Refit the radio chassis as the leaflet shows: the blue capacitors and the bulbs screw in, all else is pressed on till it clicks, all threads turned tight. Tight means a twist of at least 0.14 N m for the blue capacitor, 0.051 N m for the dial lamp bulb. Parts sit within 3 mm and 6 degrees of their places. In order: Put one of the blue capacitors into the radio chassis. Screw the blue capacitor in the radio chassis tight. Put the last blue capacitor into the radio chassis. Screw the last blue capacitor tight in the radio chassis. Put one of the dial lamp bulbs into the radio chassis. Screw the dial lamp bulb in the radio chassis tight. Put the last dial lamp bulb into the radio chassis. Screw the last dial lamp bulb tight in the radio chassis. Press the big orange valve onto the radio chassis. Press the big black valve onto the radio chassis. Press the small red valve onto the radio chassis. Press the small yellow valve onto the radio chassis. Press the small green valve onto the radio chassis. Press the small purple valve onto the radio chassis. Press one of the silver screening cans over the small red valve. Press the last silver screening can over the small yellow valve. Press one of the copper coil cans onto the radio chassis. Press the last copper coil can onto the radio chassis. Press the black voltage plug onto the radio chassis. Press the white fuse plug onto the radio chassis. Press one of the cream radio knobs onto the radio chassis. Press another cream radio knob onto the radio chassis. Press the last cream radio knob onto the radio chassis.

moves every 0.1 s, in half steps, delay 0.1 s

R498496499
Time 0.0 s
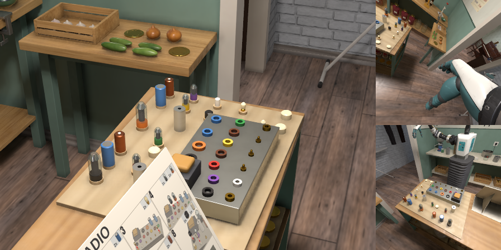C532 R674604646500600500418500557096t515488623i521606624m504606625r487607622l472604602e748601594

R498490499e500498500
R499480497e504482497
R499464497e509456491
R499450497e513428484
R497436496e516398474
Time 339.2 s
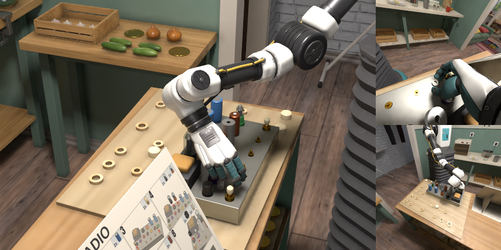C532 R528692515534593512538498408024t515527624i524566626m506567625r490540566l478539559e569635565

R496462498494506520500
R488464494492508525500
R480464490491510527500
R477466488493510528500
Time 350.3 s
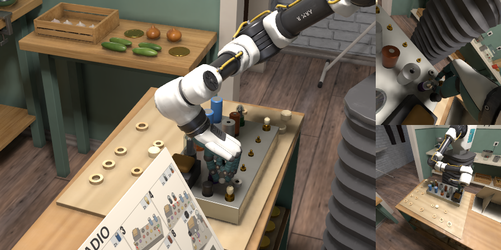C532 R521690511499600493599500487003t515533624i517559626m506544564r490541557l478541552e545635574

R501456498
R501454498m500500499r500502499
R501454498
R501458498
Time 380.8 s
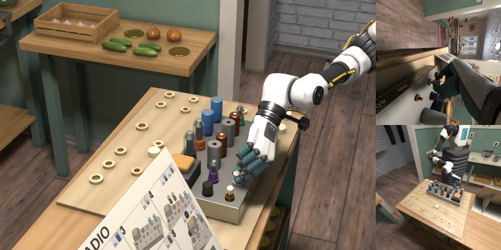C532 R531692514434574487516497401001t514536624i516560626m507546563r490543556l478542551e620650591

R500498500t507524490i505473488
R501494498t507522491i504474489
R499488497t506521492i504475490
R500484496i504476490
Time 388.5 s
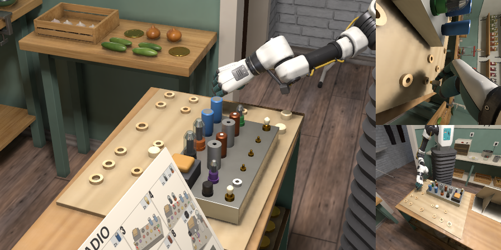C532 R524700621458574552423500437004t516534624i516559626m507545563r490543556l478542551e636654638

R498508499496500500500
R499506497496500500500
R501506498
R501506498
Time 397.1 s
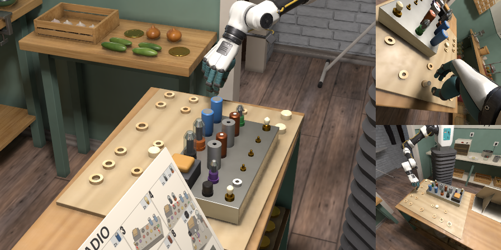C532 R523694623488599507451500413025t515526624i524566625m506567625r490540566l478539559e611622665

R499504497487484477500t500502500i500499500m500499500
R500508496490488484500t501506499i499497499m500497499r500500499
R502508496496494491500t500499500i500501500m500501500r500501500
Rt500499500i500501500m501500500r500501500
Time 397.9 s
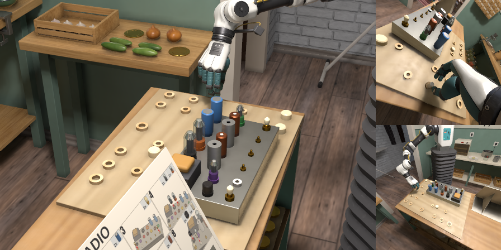C532 R523696623500600500459500409021t515528624i524565625m507565625r490540566l479539559e607627659

R501512498
R503520499
R503524499
R503526499
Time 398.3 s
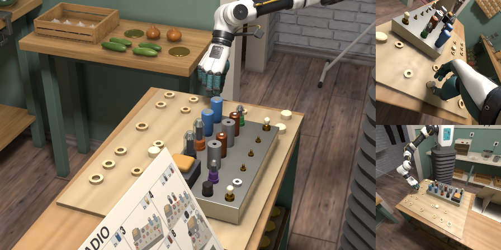C532 R523699623500600500458500409021t515528624i524565625m507565625r490540566l479539559e607629658

R501524498t500504500i500496500m499496500
R501518498
R501512498i500496500m500496500
Rt500503500i500496500m500496500
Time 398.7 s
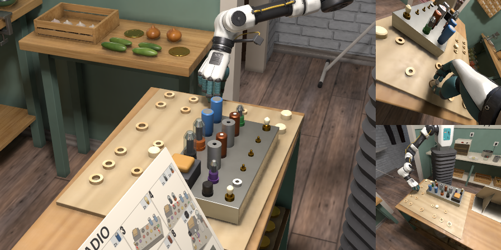C532 R523704623500600500458500409014t515532624i524561625m506561625r490540566l479539559e607634654

R501500498t500503500i500496500m500496500
Ri500496500m500496500
Rt500499500i499500500m500499500
Rt500506498i499498499m500498499r500500499
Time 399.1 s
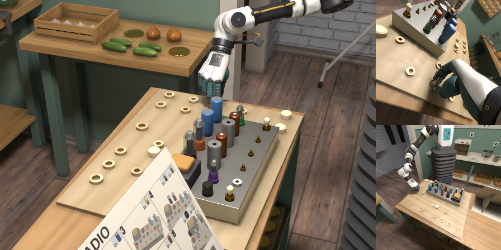C532 R523705623500600500458500409011t515533624i524559626m506559626r490540566l479539559e607634654

Rt501513496i499495498m500495497r500500497l500500497
Rt502517494i499492497m499493496
Rt501515495r500500497
Rm499492497r500500497l501501498
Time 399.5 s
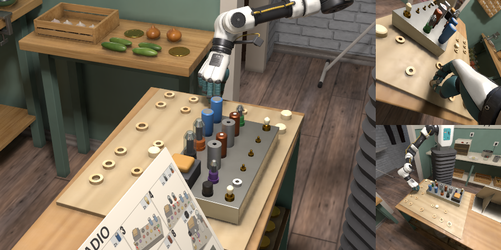C532 R523705623500600500458500409007t515536623i524559625m506558625r490540564l479539557e607634654

Ri498492497m500493497r500500497l501501498
R503496499r500500497l501501498
Rr500500497l500500498
hold
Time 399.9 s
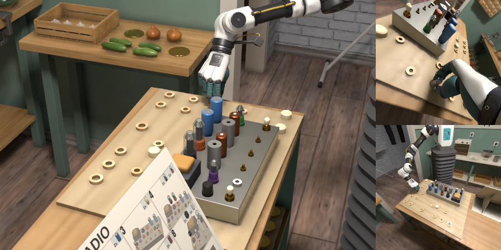C532 R523705623500600500458500409007t515536623i523558625m506557625r490540560l479541554e607634654

R501496498r500501497l500500498
hold
R501492498
R501484498r499501499l500501499
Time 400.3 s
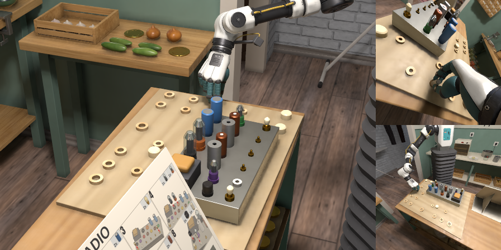C532 R523705623500600500458500409007t515536623i523558625m506557625r490541557l479541552e607634654

R501470498
R502456496
R502442492500498500500r500501499
R503428486500496500500
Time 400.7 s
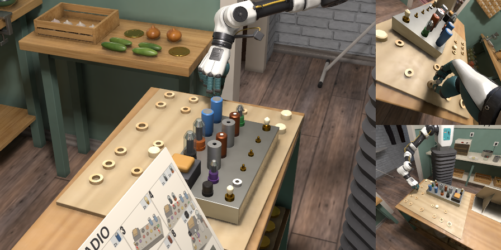C532 R523697623500600500459500409007t515535623i523558625m506557625r490542557l478542551e607629658

R503416472500494500500
R504410453500490500500
R506412427500484500500
R506416402500478500500
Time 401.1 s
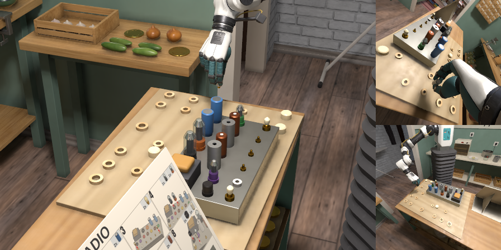C532 R524683617500600500463500407007t515535623i523558625m506557624r490542556l478542551e605620663

R505430381500474500500
R506448366498470499500
R507466360499468497500
R508478358501468498500
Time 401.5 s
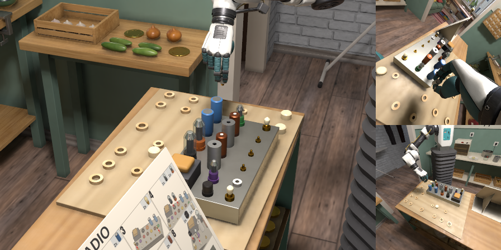C532 R525671591500600500483500401007t515535623i523558625m506557625r490542556l478542551e598637645

R509488356502466501500
R508496358500466500500
R510502359500468500500
R510504359500468500500
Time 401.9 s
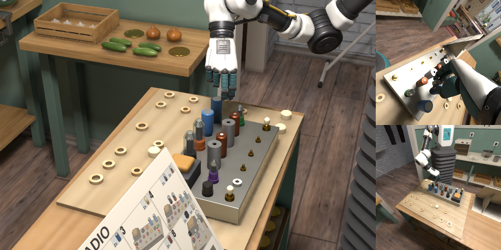C532 R526670566500600500503500400007t515535623i523558625m506557625r490542556l478542551e593649619

R511508357500468500500
R509512361500468500500
R511518369502470501500
R511522378502472501500
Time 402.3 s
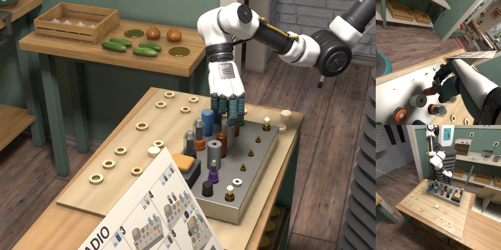C532 R528673536500600500527500404007t515536623i523558625m506557625r490542556l478542551e590648579

R509528395499476502500
R507532412499480502500
R504536435499484502500
R504536453499490502500
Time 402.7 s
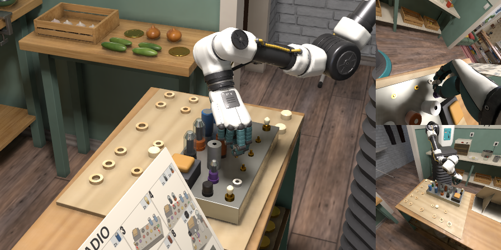C532 R529680518500600500541500409007t515536623i523558625m506557625r490542556l478542551e589641564

R503534472499494502500
R505526487
R503516495
hold
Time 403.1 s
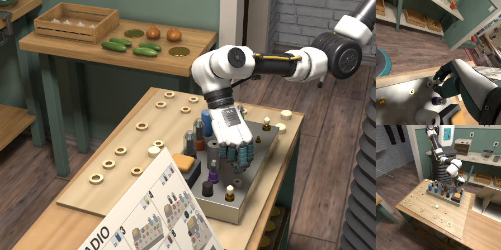C532 R529686514500600500543500410007t515536623i523558625m506557625r490542556l478542551e589640562

hold
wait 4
R504496500
hold
hold
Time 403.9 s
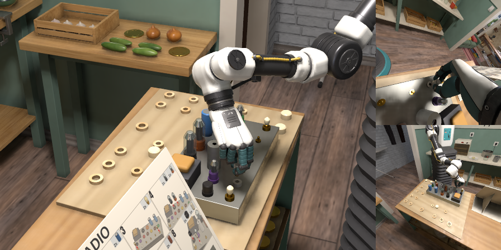C532 R529686514500600500543500410007t515536623i523558625m506557625r490542556l478542551e589640562

hold
R503504499
R504512500
R504516500
R504512500t500514495i499492497r500501500
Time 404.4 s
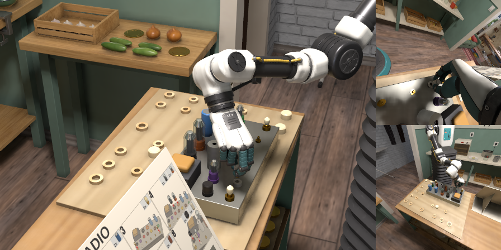C532 R530688514500600500543500410007t515536623i523558625m506557625r490542556l478542551e589640562

R503506499
hold
hold
hold
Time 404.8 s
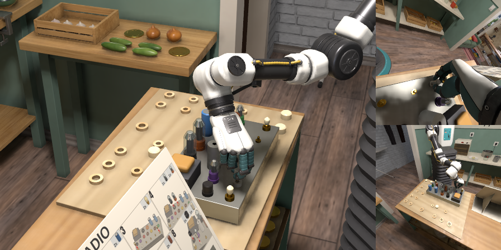C532 R530689514500600500543500410007t514536623i524558625m506558625r490543556l478542551e590641563

R503502499t503521492i498489496m500490496
R503506499t503524490i498487495m500489495
R503510499i497487495m500488494
R502510501m499487494
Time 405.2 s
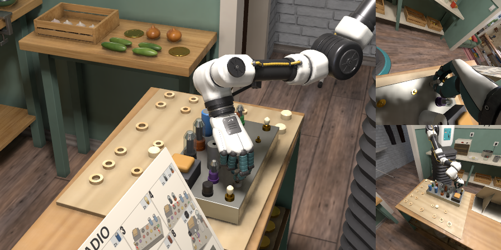C532 R529690514500600500543500410006t514536623i525557625m506558625r490543556l478542551e590641563

R504514502t504524490
R505516503
R504520502503500499500
R504524502
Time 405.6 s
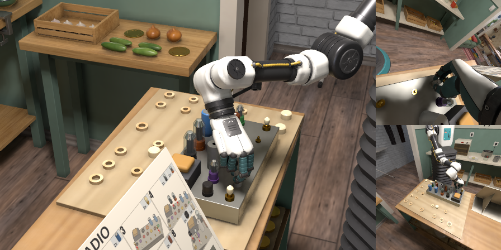C532 R530691514499600499543500410006t513537623i523557625m506558625r490543556l478542551e589640563

R504526502
R504524502
R504524502
hold
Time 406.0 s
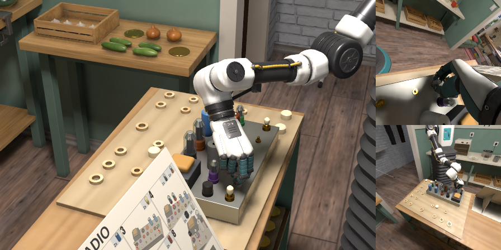C532 R530693514499600500543500410006t513537623i523557625m505557625r490543556l478542551e589640563

hold
R504516502t505523491i498489496m500489495
R504508502t504520493i498490497m500490496
R504502502t504517494i499491497m500491496
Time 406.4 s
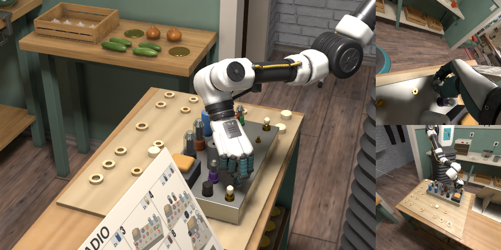C532 R530693514499600500543500410006t513537623i523558625m506558625r490543556l478542551e589640563

R504496500t503515494i499492497m500492496
R504494500t503514495
R504494500
Rt503513496i498493498m500493497
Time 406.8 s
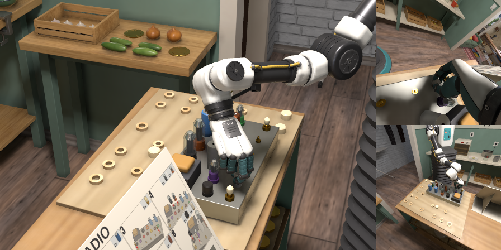C532 R530692514500600500543500410007t514536623i524558625m506558625r490543556l478542551e589640563

R504494500
hold
Rt502512496
Rm500493497
hold
Ri498493498
Rt501506498i499497499m500497499
Rt501500500i501500500m500499500
Rt500498500i500502500m500502500
R503498499t500496500i500504500m500504500
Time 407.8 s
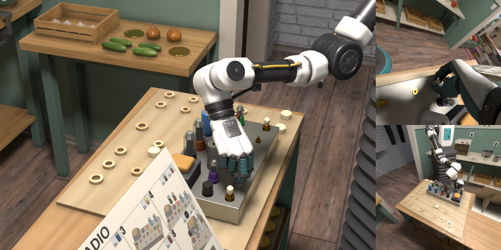C532 R530692515500600500543500410010t514534624i525559626m506559626r490543556l478542551e590641563

Rt500496500i500504500m500504500
Rt500497500i500503500m500503500
R503496499i500502500m500502500r500500501l500500501
Rt501499501r500499502l500499501
Rr500498506l501498505
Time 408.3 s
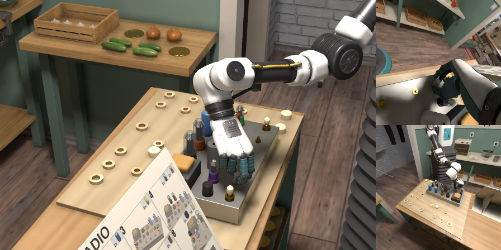C532 R530692515500600500543500410018t514530624i524563626m506564626r490542557l478541552e589640563

Rr500499504l500499503
Rl500499502
Rr500500502l500500502
hold
R503494499r500500502
R503488499r500500502l500500502
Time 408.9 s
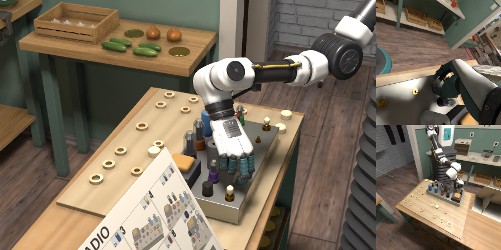C532 R530692515500600500543500410019t514530625i524564626m506564626r490541563l478540557e589640563

R502476501r500500502
R499460502500504500500
R495444506500508500500t501495500i499505500m500505500r500499501l501500501
R483428516500518500500t501489500i499511500m500511500r500499501
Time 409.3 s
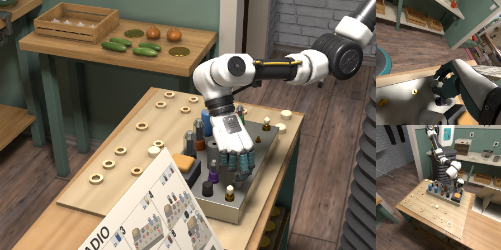C532 R529687515500600500542500409019t514530625i524564626m506564626r490541565l478540558e590641563

R471420530500530500500i500510500
R452424545500548500500r500500501
R440438559500562500500
R430458565500572500500
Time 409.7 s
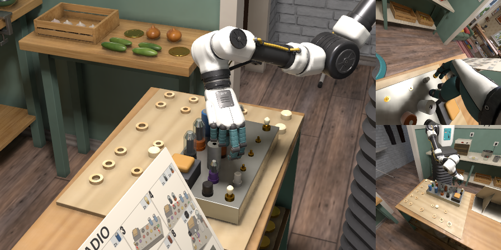C532 R522673522500600500519500402040t515519625i524574626m506575626r490540566l479540559e587642569

R429476567500574500500
R430492565500572500500
R430500565500572500500
R430506565502572501500
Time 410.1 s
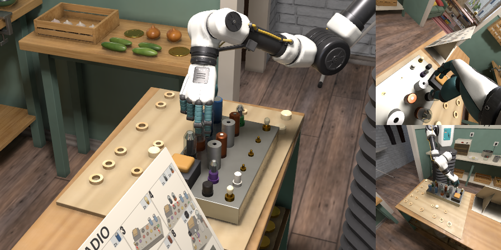C532 R508670535501600500470500404041t515519625i524574626m506575626r490540566l479540559e585644578

R430512565502572501500
R430522565501572503500
R429534567501572503500
R433550564502570501500
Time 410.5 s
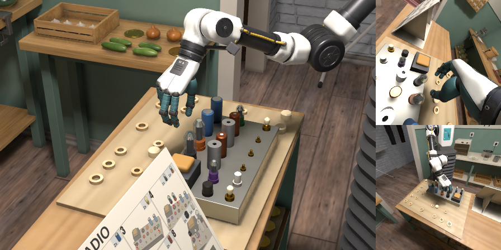C532 R493673548501600500429500430041t515519625i524574626m506575626r490540566l479540559e584644583

R437564562502568501500
R448578549501556503500
R464582535501540503500
R481578519502524501500
